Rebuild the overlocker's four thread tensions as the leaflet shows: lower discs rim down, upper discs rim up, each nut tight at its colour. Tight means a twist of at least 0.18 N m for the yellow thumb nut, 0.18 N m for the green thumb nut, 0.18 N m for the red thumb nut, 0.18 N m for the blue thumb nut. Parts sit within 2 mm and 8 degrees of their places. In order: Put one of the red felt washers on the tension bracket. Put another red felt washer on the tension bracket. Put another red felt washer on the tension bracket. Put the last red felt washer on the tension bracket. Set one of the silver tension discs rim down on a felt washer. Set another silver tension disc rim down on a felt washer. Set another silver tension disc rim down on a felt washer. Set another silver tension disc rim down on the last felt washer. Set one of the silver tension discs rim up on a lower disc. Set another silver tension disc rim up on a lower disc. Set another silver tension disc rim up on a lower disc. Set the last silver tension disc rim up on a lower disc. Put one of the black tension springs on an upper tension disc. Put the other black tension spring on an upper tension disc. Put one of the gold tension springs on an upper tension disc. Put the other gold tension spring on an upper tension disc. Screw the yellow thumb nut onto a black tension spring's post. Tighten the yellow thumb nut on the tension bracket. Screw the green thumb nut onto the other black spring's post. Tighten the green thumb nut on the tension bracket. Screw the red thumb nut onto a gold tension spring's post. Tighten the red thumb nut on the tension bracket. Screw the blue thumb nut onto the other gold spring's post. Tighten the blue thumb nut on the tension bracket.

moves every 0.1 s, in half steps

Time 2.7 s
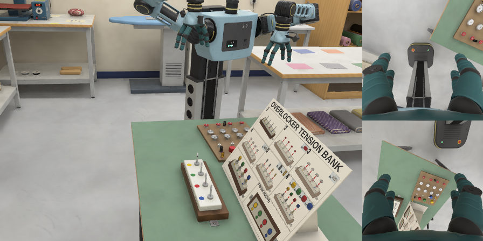C526 R514579594500600500582500557112t519434631i519566631m481566631r481434631e461544645 L611597615500600500418500443112t519566631i519434631m481434631r481566631e659552674

R502498504 L502498504
B499498500
B497493500
B495486500
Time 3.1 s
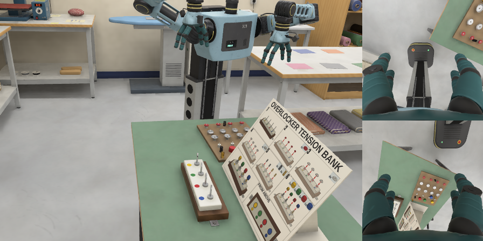C526 R513579594500600500582500557112t519434631i519566631m481566631r481434631e459544645 L610597615500600500418500443112t519566631i519434631m481434631r481566631e658552674

B492478499
B489471499
R491502500 B486465499
L494500501 B484459499
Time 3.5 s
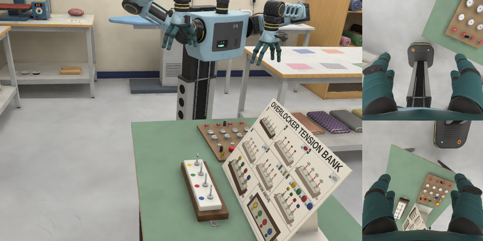C526 R499579591500600500582500557112t519434631i519566631m481566631r481434631e447544642 L596597612500600500418500443112t519566631i519434631m481434631r481566631e646552671

B481453499
B480449499
B478445499
B477442499
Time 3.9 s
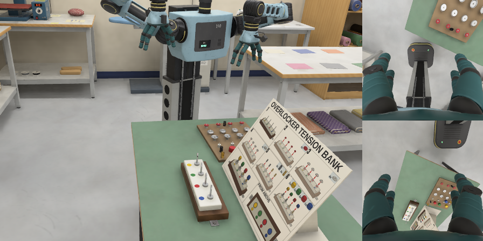C526 R475579585500600500582500557112t519434631i519566631m481566631r481434631e425544638 L572597606500600500417500444112t519566631i519434631m481434631r481566631e623552665

B476439499
B476438498
B476437498
B476438498
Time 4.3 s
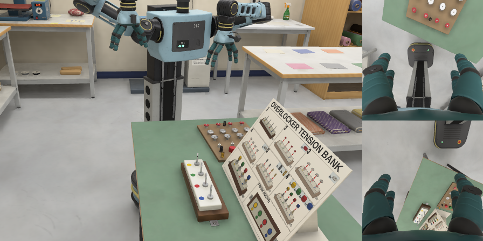C526 R450579580500600500583500556112t519434631i519566631m481566631r481434631e398544632 L547597600500600500417500444112t519566631i519434631m481434631r481566631e596552658

B476439499
B477441499
L503498505 B478444499
B480448498
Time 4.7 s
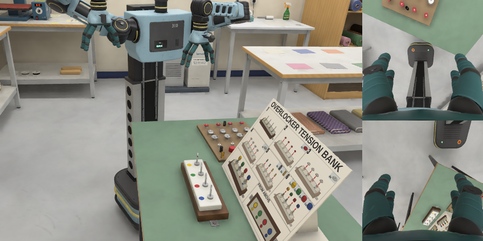C526 R420579574500600500583499556112t519434631i519566631m481566631r481434631e371544626 L518597593500600500417500444112t519566631i519434631m481434631r481566631e570552652

B482453499
B484458499
B485464499
B488470499
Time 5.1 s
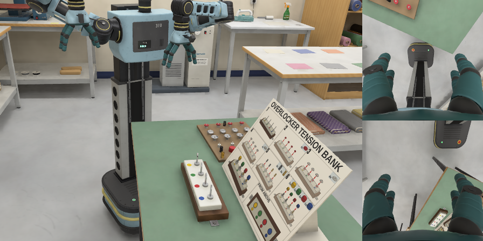C526 R402579570500600501583499556112t519434631i519566631m481566631r481434631e352544622 L500597589500600500417500445112t519566631i519434631m481434631r481566631e551553648

B491477500
B494484500
B497491500
B499496500
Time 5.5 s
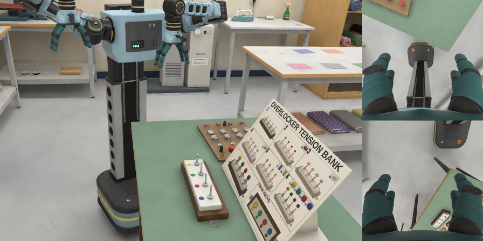C526 R396579568500600500583499556112t519434631i519566631m481566631r481434631e344544620 L493597588500600500417500445112t519566631i519434631m481434631r481566631e543553646

B500494500
B500488501
B501481502
B501475502
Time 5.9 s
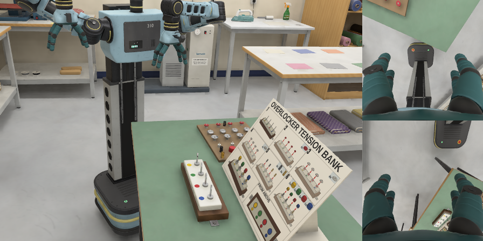C526 R393579565500600500583500556112t519434631i519566631m481566631r481434631e340544618 L490597585500600500417500444112t519566631i519434631m481434631r481566631e539552643

B501468503
B501462503
B502457504
B502453504
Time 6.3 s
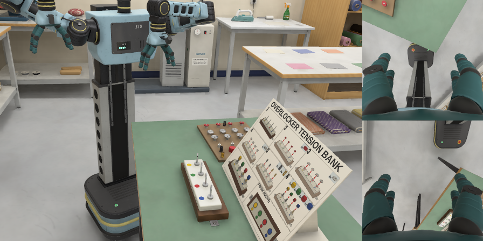C526 R380579555500600500582500557112t519434631i519566631m481566631r481434631e328544608 L477597576500600500417500444112t519566631i519434631m481434631r481566631e527552635

B502449505
B502445505
B502441505
B503439505
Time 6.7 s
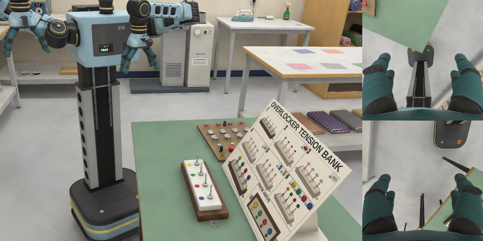C526 R362579540500600500581500558112t519434631i519566631m481566631r481434631e311544593 L459597562500600500418500442112t519566631i519434631m481434631r481566631e509552623

B503438506
B502437506
B502437506
B502438505
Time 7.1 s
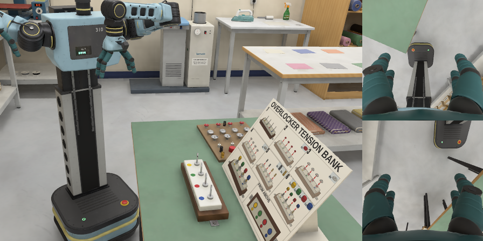C526 R345579525500600500581500559112t519434631i519566631m481566631r481434631e291544575 L442597549500600500419500441112t519566631i519434631m481434631r481566631e488552609

B503439505
B502441505
B502444505
B502447505
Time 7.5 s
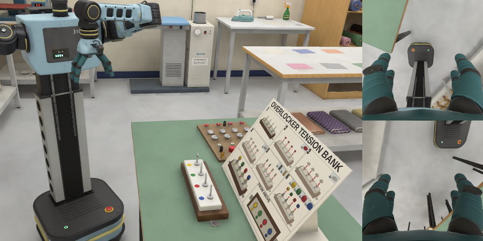C526 R327579508500600501580499560112t519434631i519566631m481566631r481434631e272544558 L423597534500600501420500440112t519566631i519434631m481434631r481566631e469552595

B502451505
B502456504
B502461503
B501466503
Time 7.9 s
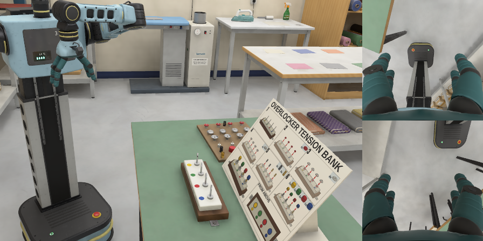C526 R313579495500600500579499561112t519434631i519566631m481566631r481434631e258544544 L408597521500600500421500439112t519566631i519434631m481434631r481566631e455552584

B501472503
B501479502
B501486501
B500493501
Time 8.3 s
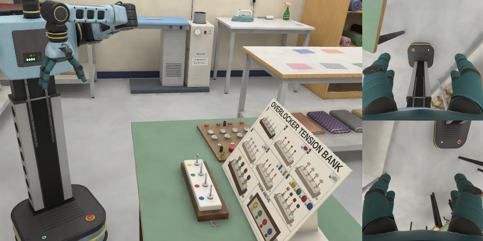C526 R307579489500600500579499562112t519434631i519566631m481566631r481434631e251544538 L403597516500600500421500438112t519566631i519434631m481434631r481566631e448552578

B502496501
B508494504
B517487509
B526480514
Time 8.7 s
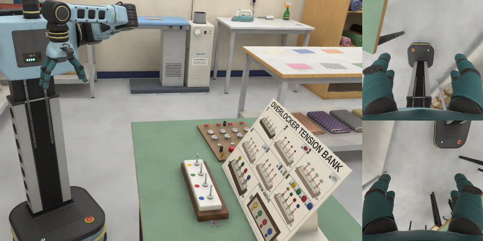C526 R309578484500600500577500563112t519434631i519566631m481566631r481434631e252544532 L404596513500600500422500437112t519566631i519434631m481434631r481566631e447552575

B535474518
B543469521
B548464524
B552461527
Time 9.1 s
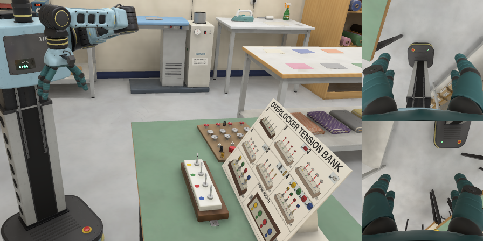C526 R318579458500600500573500568112t519434631i519566631m481566631r481434631e257544505 L411597492500600500427500432112t519566631i519434631m481434631r481566631e449552560

B554460528
B555460528
B554461528
B551463527
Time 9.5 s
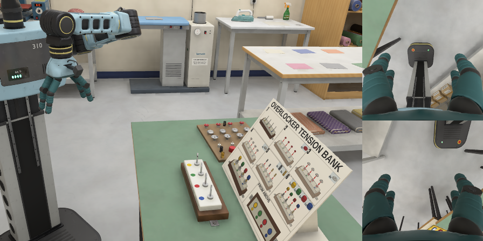C526 R331579427500600501567499574112t519434631i519566631m481566631r481434631e267544470 L421597469500600501432500426112t519566631i519434631m481434631r481566631e454552540

B547466524
B541470521
B533475517
B524481513
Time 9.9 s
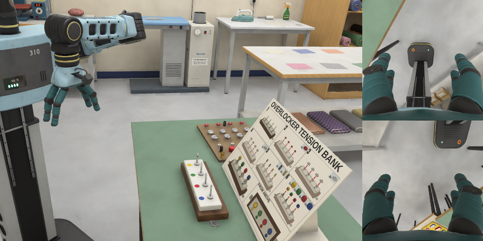C526 R342579406500600501563499578112t519434631i519566631m481566631r481434631e276544444 L429597454500600501437500423112t519566631i519434631m481434631r481566631e459552526

B516488508
B508495504
B506499504
B512500510
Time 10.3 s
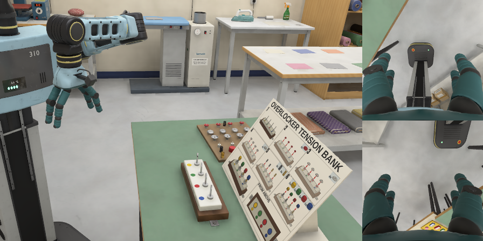C526 R345579403500600500561500579112t519434631i519566631m481566631r481434631e279544437 L432596452500600500438500421112t519566631i519434631m481434631r481566631e460552522

B522499517
B531499524
B539498530
B547498536
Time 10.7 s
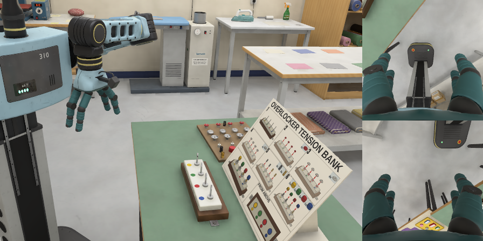C526 R362579395500600500556499583112t519434631i519566631m481566631r481434631e294544423 L445597449500600500443500418112t519566631i519434631m481434631r481566631e469553521

B552498540
B555499543
B557499545
B558499545
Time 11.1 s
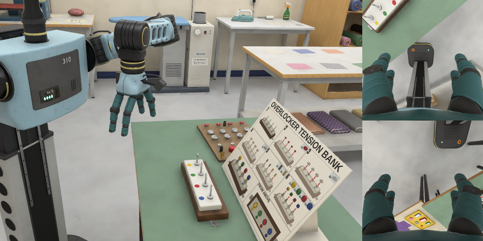C526 R400579381500600500544500590112t519434631i519566631m481566631r481434631e325544402 L475597446500600500455500411112t519566631i519434631m481434631r481566631e486553521

B557499544
B554499542
B549498538
B543498534
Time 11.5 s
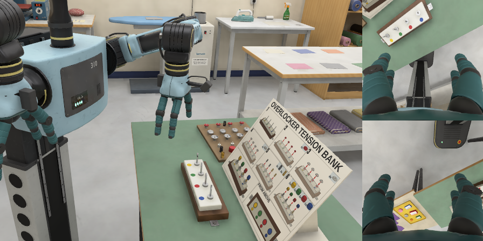C526 R431579374500600501534500594112t519434631i519566631m481566631r481434631e357544385 L498597447500600500465500406112t519566631i519434631m481434631r481566631e503552523

B536499528
B528499522
B519499515
B509499507
